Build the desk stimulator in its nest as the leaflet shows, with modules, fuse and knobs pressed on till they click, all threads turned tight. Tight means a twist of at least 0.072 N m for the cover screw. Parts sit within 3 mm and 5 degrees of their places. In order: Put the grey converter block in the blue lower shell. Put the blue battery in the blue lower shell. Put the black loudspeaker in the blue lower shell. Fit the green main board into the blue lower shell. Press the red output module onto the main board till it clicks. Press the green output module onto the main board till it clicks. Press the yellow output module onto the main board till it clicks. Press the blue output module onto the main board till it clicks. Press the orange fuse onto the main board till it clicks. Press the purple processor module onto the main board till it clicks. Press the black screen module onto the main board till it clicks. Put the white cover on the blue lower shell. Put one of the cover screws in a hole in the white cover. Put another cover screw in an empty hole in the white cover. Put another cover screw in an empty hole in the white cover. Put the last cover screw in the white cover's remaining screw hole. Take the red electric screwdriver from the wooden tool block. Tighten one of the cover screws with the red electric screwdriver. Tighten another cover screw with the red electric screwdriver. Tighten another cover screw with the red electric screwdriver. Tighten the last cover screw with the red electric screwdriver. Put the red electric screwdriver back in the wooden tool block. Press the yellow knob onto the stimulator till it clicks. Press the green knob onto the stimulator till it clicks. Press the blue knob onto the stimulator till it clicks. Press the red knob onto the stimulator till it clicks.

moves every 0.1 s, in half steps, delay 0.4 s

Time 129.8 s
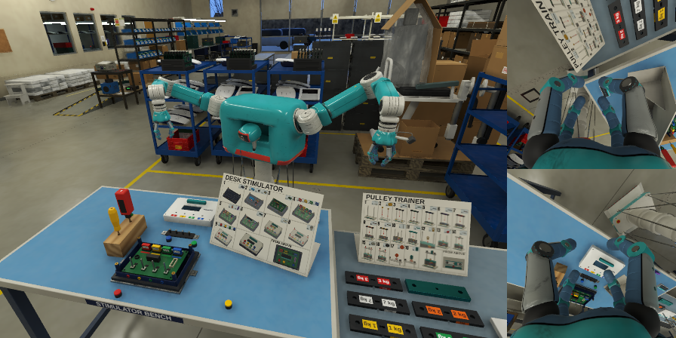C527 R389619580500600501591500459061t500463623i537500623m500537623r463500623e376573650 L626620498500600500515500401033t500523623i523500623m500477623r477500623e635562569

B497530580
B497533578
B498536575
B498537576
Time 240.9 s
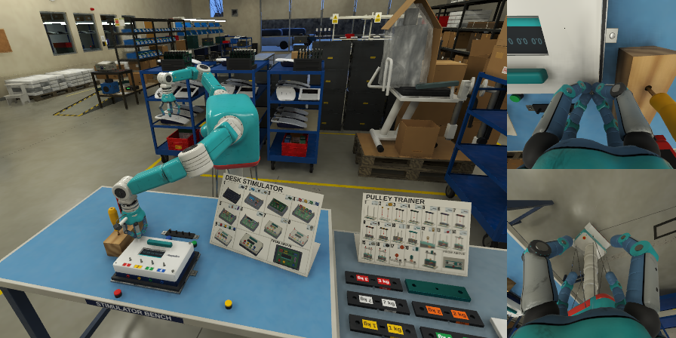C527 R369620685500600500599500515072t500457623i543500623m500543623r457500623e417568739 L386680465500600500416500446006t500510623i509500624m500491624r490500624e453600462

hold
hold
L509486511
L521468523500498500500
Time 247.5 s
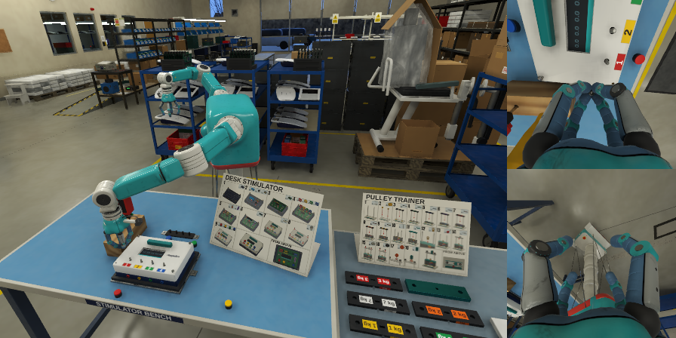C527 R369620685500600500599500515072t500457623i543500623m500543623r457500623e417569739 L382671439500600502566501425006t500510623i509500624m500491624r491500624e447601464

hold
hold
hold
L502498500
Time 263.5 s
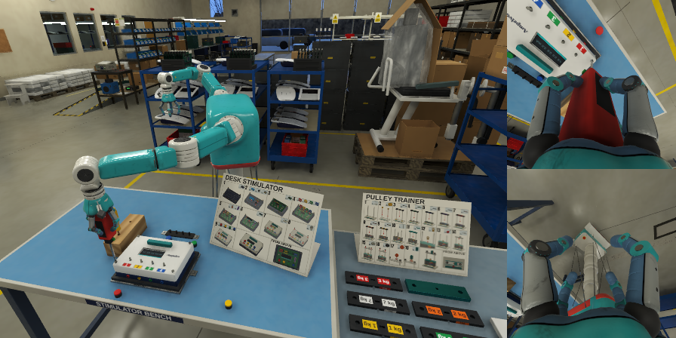C527 R369620685500600500599500515072t500457623i543500623m500543623r457500623e417569739 L379645432499600500482500402035t500524621i524500622m500476622r476500622e443594466

hold
L500512498
hold
L502512500500502498500
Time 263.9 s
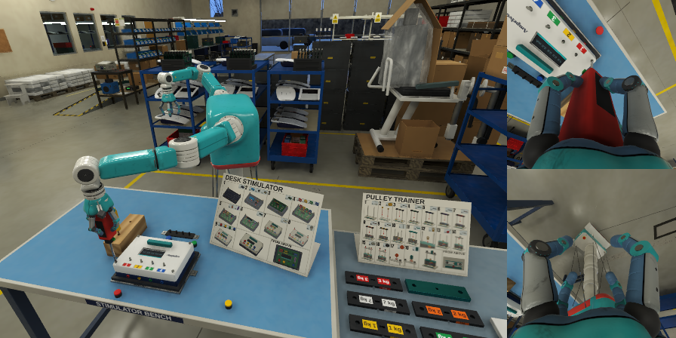C527 R369620685500600500599500515072t500457623i543500623m500543623r457500623e417569739 L379645432499600500482500402035t500524621i524500622m500476622r476500622e443594466

L502512500
hold
hold
hold
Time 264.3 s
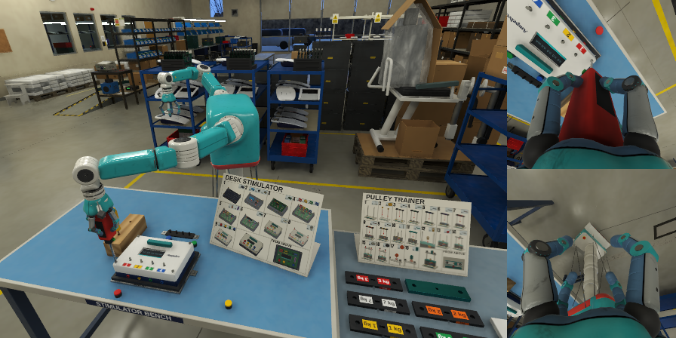C527 R369620685500600500599500515072t500457623i543500623m500543623r457500623e417569739 L379646432499600500482500402035t500524621i524500622m500476622r476500622e443594466

L502512498
hold
hold
L500512500
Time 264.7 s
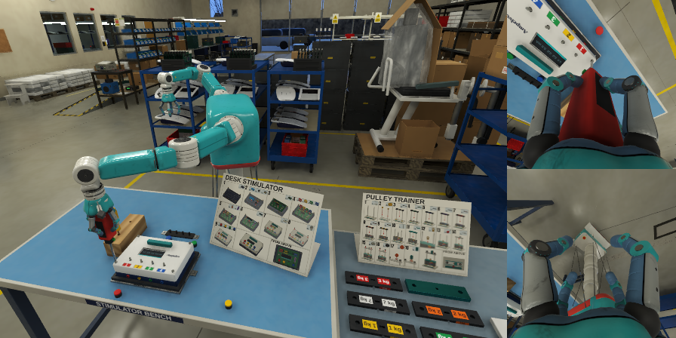C527 R369620685500600500599500515072t500457623i543500623m500543623r457500623e417569739 L379646432499600500482499402035t500524621i524500622m500476622r476500622e443594466

hold
L502512498502502498500
L502512498
hold
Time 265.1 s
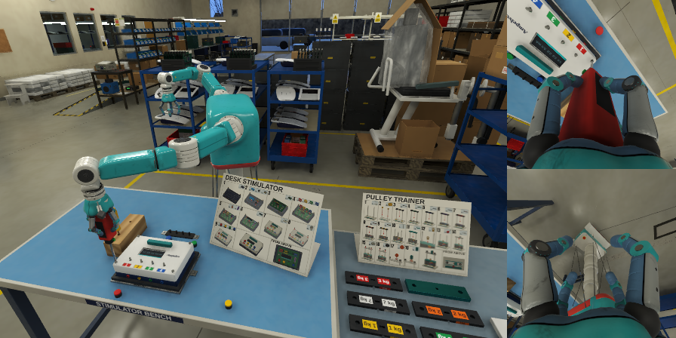C527 R369620685500600500599500515072t500457623i543500623m500543623r457500623e417569739 L379646432499600500482500402035t500524621i524500622m500476622r476500622e443594466

hold
L502512500500502500500
hold
hold
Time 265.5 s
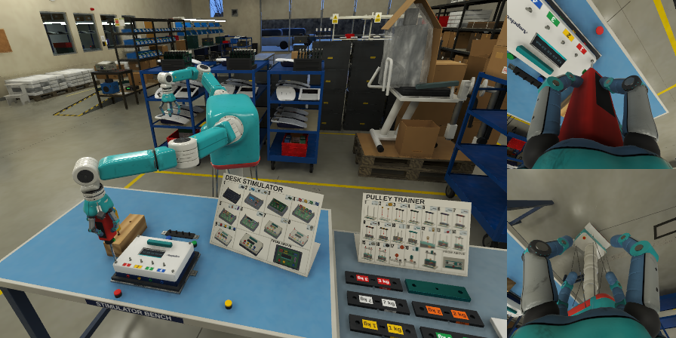C527 R369620685500600500599500515072t500457623i543500623m500543623r457500623e417569739 L379646432500600500481500402035t500524621i524500622m500476622r476500622e443595466

L500512498
L500514500
hold
L500512500
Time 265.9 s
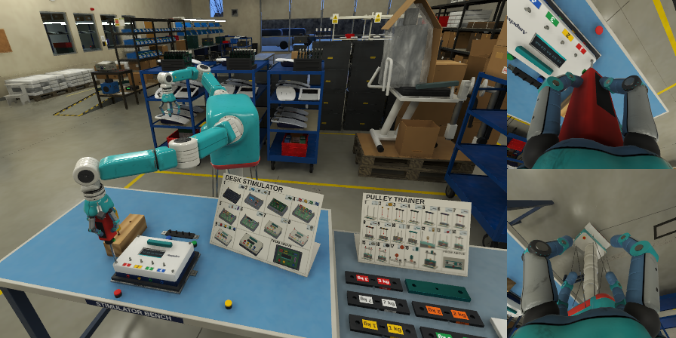C527 R369620685500600500599500515072t500457623i543500623m500543623r457500623e417569739 L379646432499600500480500402035t500524621i524500622m500476622r476500622e443595466

hold
L498498498500500500500t500471482r541500469
hold
hold
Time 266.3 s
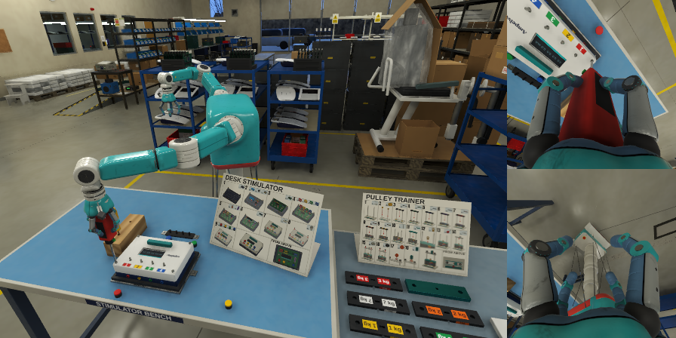C527 R369620685500600500599500515072t500457623i543500623m500543623r457500623e417569739 L380646432499600500481500402035t500524621i524500622m500476622r476500622e443595466

hold
hold
L500498502500496500500
L500498502500486500500
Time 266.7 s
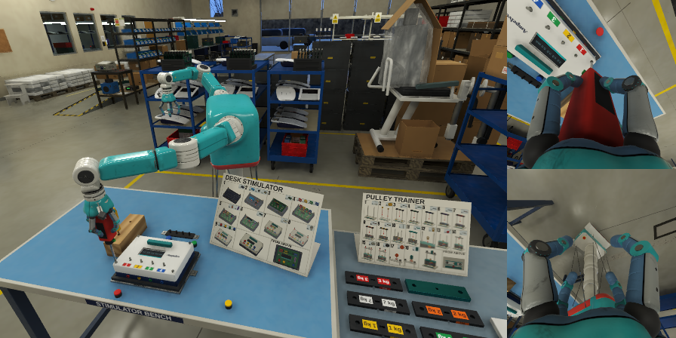C527 R369620685500600500599500515072t500457623i543500623m500543623r457500623e417569739 L380646432499600500484500401035t500524621i525500622m500476622r476500622e443594466

L500496500500484500500
L502494500500486500500
L502490500500490500500
L502484500
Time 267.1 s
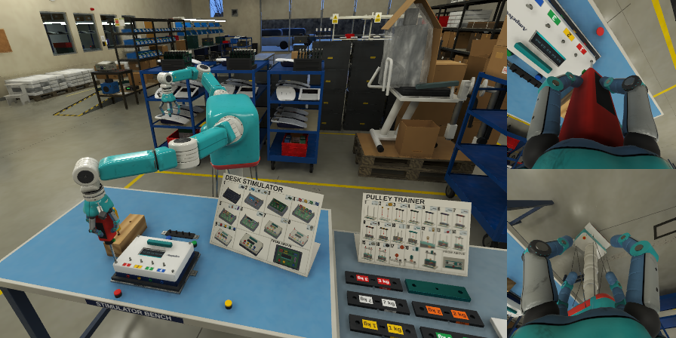C527 R369620685500600500599500515072t500457623i543500623m500543623r457500623e417569739 L379646432499600500487500401035t500524621i524500622m500476622r476500622e443594466

hold
hold
hold
L530480494
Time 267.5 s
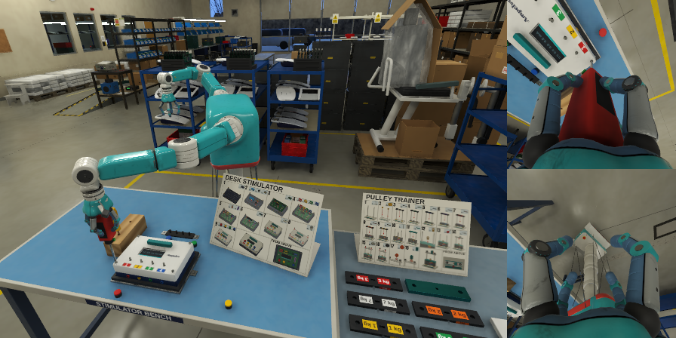C527 R369620685500600500599500515072t500457623i543500623m500543623r457500623e417569739 L379645432499600500497500400035t500524621i524500622m500476622r476500622e443594466

L561466488
L595470482
L620484477
L630492474
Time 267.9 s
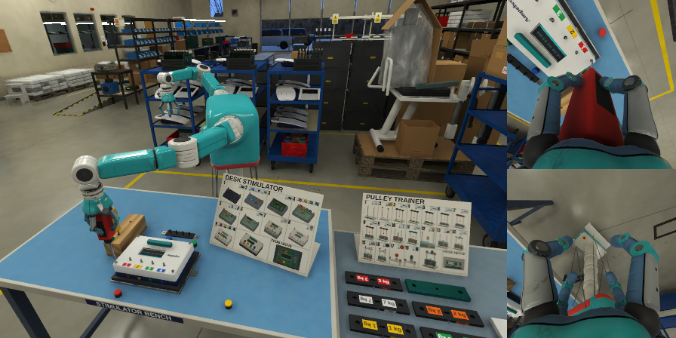C527 R369620685500600500599500515072t500457623i543500623m500543623r457500623e417569739 L380644432499600500496500400035t500524621i524500622m500476622r476500622e443594466

L628494474
L620494475
L610494479
L589496483
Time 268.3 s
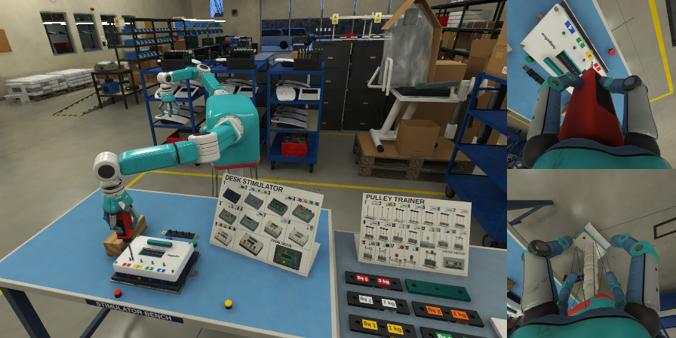C527 R369620685500600500599500515072t500457623i543500623m500543623r457500623e417569739 L401640427499600500496500400035t500524621i524500622m500476622r476500622e462588462

L567496488
L535502492
L510508499
L500508500
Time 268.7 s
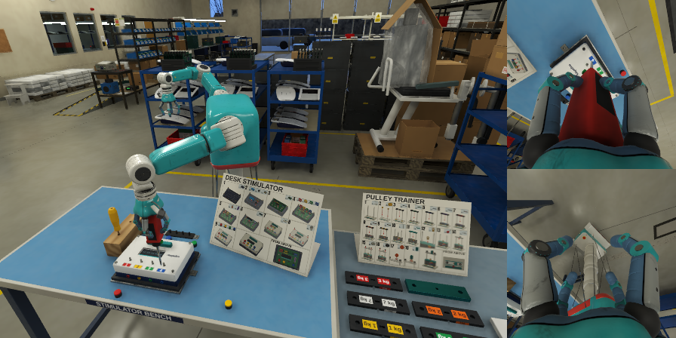C527 R369620685500600500599500515072t500457623i543500623m500543623r457500623e417569739 L426640422499600500496500400035t500524621i524500622m500476622r476500622e482578465

L500502500
hold
hold
L502496502
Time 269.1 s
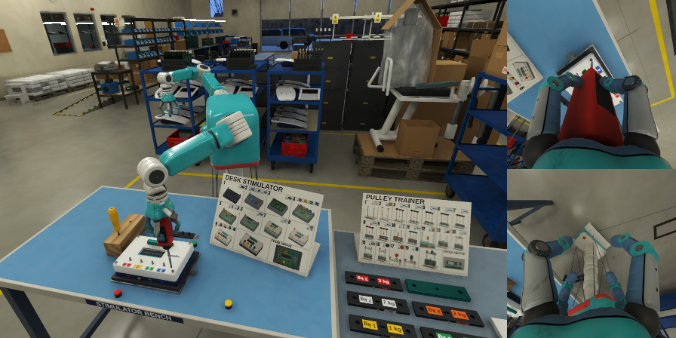C527 R369620685500600500599500515072t500457623i543500623m500543623r457500623e417569739 L432642421499600500496500400035t500524621i524500622m500476622r476500622e486574467

hold
hold
L502494500498500500500
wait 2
L502496500
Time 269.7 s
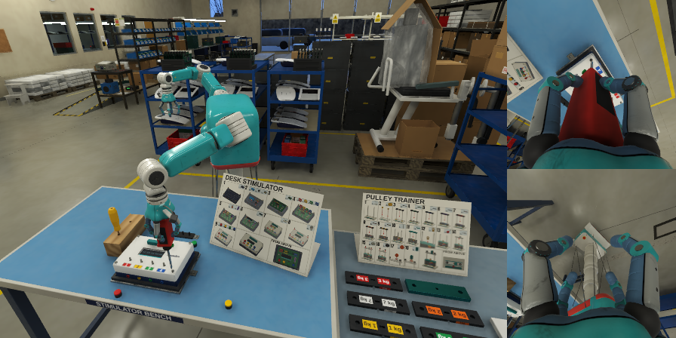C527 R369620685500600500599500515072t500457623i543500623m500543623r457500623e417569739 L432642421500600500496500400035t500524621i524500622m500476622r476500622e486575466

L504502500
L506508500
L504510502
L502508502
